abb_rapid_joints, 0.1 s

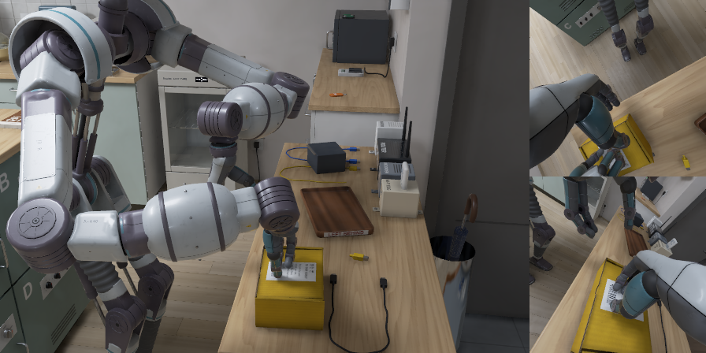R joints 54 51 -39 97 93 -80 -64, 624 -261 98, 1 0 -100, -5 100 0, 21, tips 21 38 153, 30 78 154, 5 79 154. L joints 86 9 -84 110 66 -99 -70, 512 -161 171, 65 11 -75, 73 18 66, 70, tips 21 -13 154, 30 -103 155, 6 -103 155. Torso joints 515. Base. Camera 931 -1297 820, -29 86 -42, 95 31 0
T_ROB_R: MoveAbsJ [53.6,51.0,-39.0,97.5,92.7,-79.7,-64.1], vmax, fine, tool0;
T_ROB_R: g_MoveTo 20.8;
T_ROB_R: Set_thumb [20.6,37.6,152.6];
T_ROB_R: Set_index [29.5,78.3,154.2];
T_ROB_R: Set_middle [5.5,79.3,154.1];
T_ROB_L: MoveAbsJ [86.2,8.9,-83.9,110.3,65.6,-99.2,-70.0], vmax, fine, tool0;
T_ROB_L: g_MoveTo 69.9;
T_ROB_L: Set_thumb [21.1,-12.9,153.7];
T_ROB_L: Set_index [29.8,-102.9,154.8];
T_ROB_L: Set_middle [5.7,-103.3,154.7];
Set_torso [515.2];
Set_base [0.0,0.0,0.0];

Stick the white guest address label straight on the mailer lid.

T_ROB_R: MoveAbsJ [53.7,50.9,-39.2,97.2,92.5,-79.7,-64.3], vmax, fine, tool0;
T_ROB_R: g_MoveTo 28.7;
T_ROB_R: Set_thumb [21.7,32.8,153.6];
T_ROB_R: Set_index [29.7,82.3,155.2];
T_ROB_R: Set_middle [5.0,81.5,155.1];
T_ROB_L: MoveAbsJ [86.3,8.9,-83.8,110.2,65.6,-99.2,-70.1], vmax, fine, tool0;
T_ROB_L: g_MoveTo 70.3;
T_ROB_L: Set_thumb [21.2,-12.6,153.7];
T_ROB_L: Set_index [29.8,-103.2,154.8];
T_ROB_L: Set_middle [5.7,-103.5,154.7];
